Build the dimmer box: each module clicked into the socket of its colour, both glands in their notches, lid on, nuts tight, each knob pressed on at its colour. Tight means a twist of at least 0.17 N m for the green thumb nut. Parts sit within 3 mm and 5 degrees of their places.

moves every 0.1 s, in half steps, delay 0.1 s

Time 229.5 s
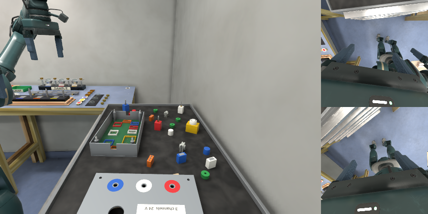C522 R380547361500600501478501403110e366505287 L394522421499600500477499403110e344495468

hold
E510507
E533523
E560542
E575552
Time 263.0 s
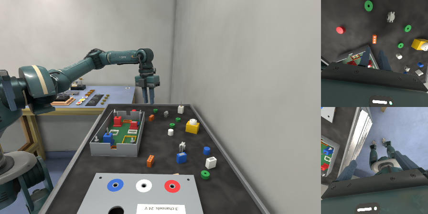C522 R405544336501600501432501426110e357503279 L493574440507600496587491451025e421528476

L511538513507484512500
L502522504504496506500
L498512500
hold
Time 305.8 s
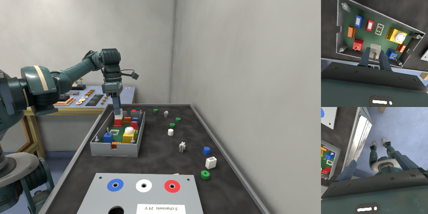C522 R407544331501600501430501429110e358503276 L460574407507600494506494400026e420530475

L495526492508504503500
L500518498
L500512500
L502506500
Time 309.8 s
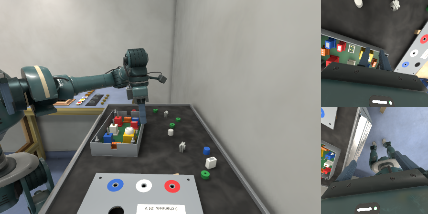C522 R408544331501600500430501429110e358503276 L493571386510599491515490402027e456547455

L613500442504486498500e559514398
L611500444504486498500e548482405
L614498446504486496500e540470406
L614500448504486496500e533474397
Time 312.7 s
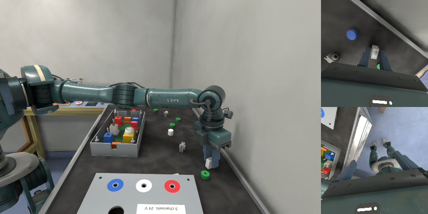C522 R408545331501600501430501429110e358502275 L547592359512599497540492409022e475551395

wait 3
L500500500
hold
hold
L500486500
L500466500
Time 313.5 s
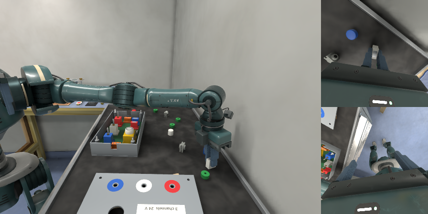C522 R408545331501600501430501429110e358502275 L547592359512599497540492409014e475550395

L498434500
L494414503
L479424512500502500500
L464450525500506502500
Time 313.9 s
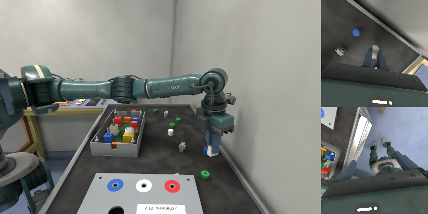C522 R408545331501600501430501429110e358502275 L547580359512599497539492408014e475544393

L455466534500508502500
L443476539500510502500
L428488547502512500500
L415498556502512500500
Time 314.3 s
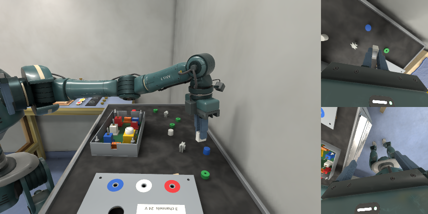C522 R408545331501600501430501429110e358502275 L536571366512599497533493406014e475546408

L405500565500514500500
L398502569498516502500
L392500572498518502500
L392500572500518502500
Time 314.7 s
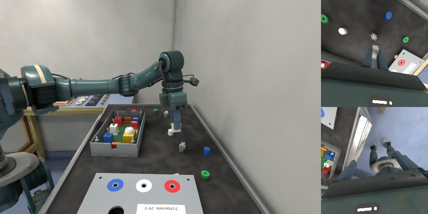C522 R408545331500600501430501429110e358502275 L516571380513599496523493403014e470550433

L392500572500518502500
L392500572500518502500e419476604
L392500572500518500500e410474594
L396504570502516502500e407482583
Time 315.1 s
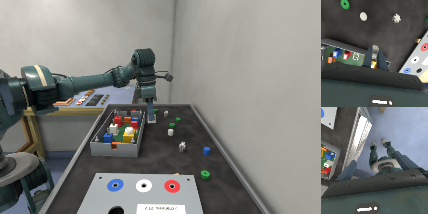C522 R408545331500600501430501429110e358503275 L497571393513599495512493401014e455547456

L409526558509514505500e419484561
L432546544513512507500e437484542
L462550525511506507500
L485540509504502504500
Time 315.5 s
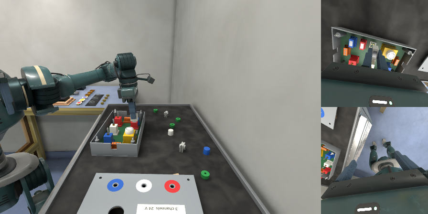C522 R407544331501600501430501429110e358503276 L478577406510599500501499400014e438543469

L496526502
L500516502
L500510500
L500506498
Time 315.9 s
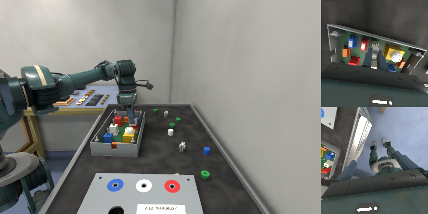C522 R408545331501600501430501429110e358503276 L477582407509600500501500400014e435542471

hold
L500502500
hold
hold
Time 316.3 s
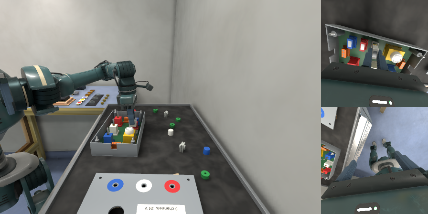C522 R408545331501600501430501429110e358503276 L477583406509600500501500400014e435542471

hold
L500508500500502500500
L502522500
L502532500500502500500
L502536500500502500500
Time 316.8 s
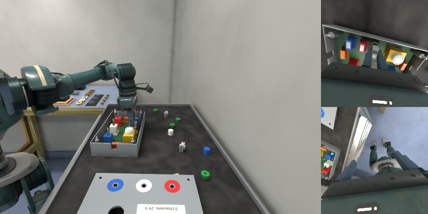C522 R408545331501600501430501429110e358503276 L477586406509600500501500400014e435542471

L500534500
L502530502
L502536502
L502540502
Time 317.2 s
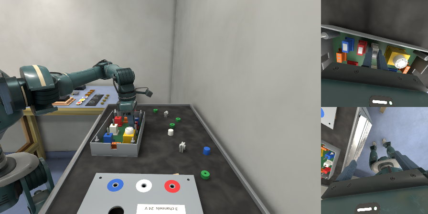C522 R407544331501600501430501429110e358502276 L477590406511599500500500400014e434541471

L502540502
hold
hold
L502534502
L502536502
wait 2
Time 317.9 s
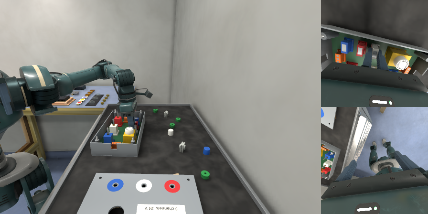C522 R407544331501600501430501429110e358503276 L477591406511599499500499400014e434541472

L504506502
L502506502500500504510
L502504502500500502506
L500500500
L498482498
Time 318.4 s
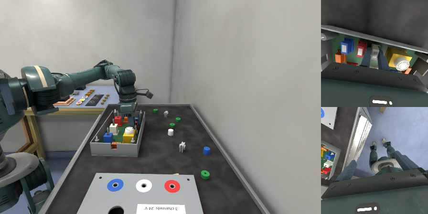C522 R408545331501600501430501429110e358503276 L477591406510600499500499400020e434541472

L500466500
L502438502
L507414507498494500513
L527420536492474499500
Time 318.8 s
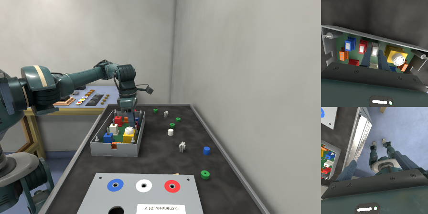C522 R408544331501600501430501429110e358503276 L477586406510600500500500400020e435541471

L550442566488452495500e473500514
L566470590488436497500e471500515
L573490600492430501500
L575502602494428503500
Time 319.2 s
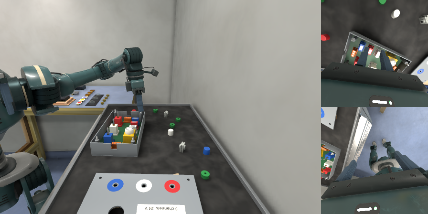C522 R408544331501600501430501429110e358502276 L484571415512599496523493403033e431541473

L575504600494428503500
L575502600494428503500
L573504598496430502500e525504488
L566522586499438508500
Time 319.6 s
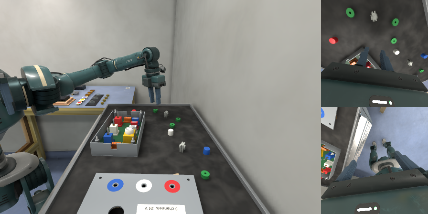C522 R408544331501600501430501429110e358502276 L502571438511599496572490432033e432539472

L554540569501450514500
L534546541503470516500
L516540517505488512500
L504526504
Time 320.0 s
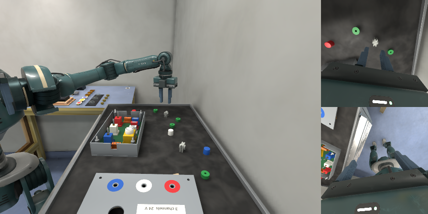C522 R408545331501600501430501429110e358502276 L513577453503600498592497461033e440541468

L500514500502500502500
hold
L500504500
hold
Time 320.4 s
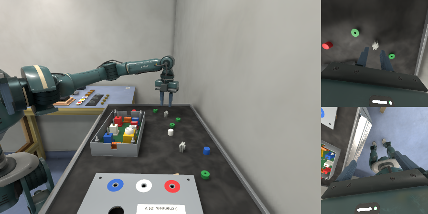C522 R408544331501600501430501429110e358502276 L513581453500600500593500462033e441541467

hold
hold
L504510500
L506522499
L506540499
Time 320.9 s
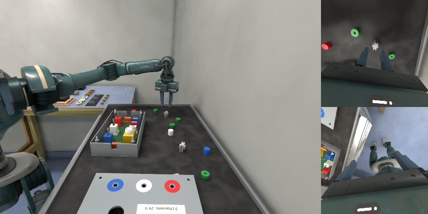C522 R408544331501600501430501429110e358502276 L514582453500600500593500462033e441541467

L504550502
L502546502
L500532502
L500516500
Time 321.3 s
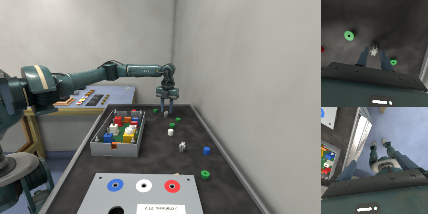C522 R408545331501600501430501429110e358502276 L515591453500600500593500463033e441541467

hold
hold
L500500500500500500476
hold
hold
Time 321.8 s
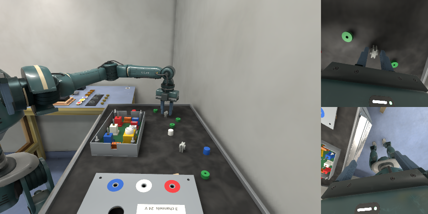C522 R408545331501600501430501429110e358502276 L515593453500600500593500463033e441541467

hold
hold
hold
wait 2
L500484498
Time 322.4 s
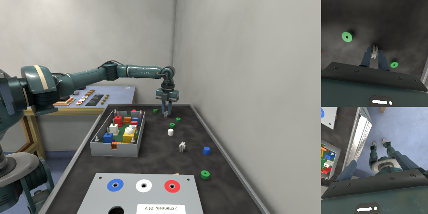C522 R408545331501600501430501429110e358502276 L515593453500600500593500463020e441541467

L500464498
L500432498
L492410497500504500500e508504495
L461414487500526500500
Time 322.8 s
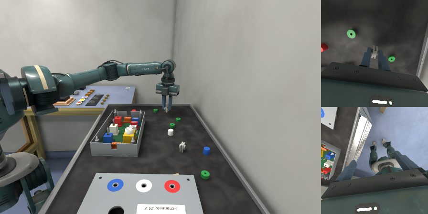C522 R408545331501600501430501429110e358502276 L514583453500600500593500462020e441541467

L427432474500554500500e452472526
L398460465500574502500e415446538
L382484460500584502500e399442537
L376500457500588502500e399464533
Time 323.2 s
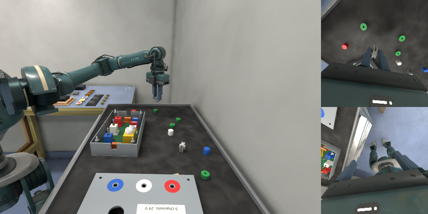C522 R408544331500600501430501429110e358503276 L498571448501600501571500429020e432536472

L378504457498588504500
L386510458498584504500
L398518463498574504500
L432528476498548502500
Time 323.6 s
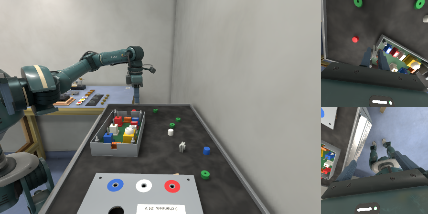C522 R408545331500600501430501429110e358502276 L474572440501600501518501402020e413532477

L467532487498524502500
L490528495
L498518498
L500510500
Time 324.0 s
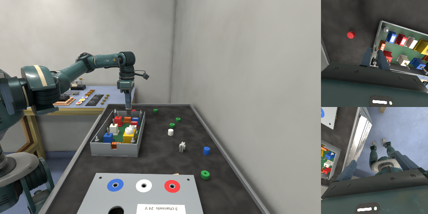C522 R408545331501600501430501429110e358502276 L468577437500600500501500400020e406534479

L498506500
L500504500
L500502500
hold
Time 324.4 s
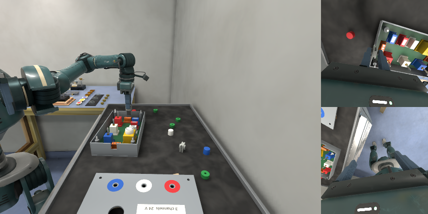C522 R408545331501600501430501429110e358502276 L467579437500600500502500400020e406534479

hold
L500506500500502500500
L502514500500504500500
L502518498500504500500
L502520500
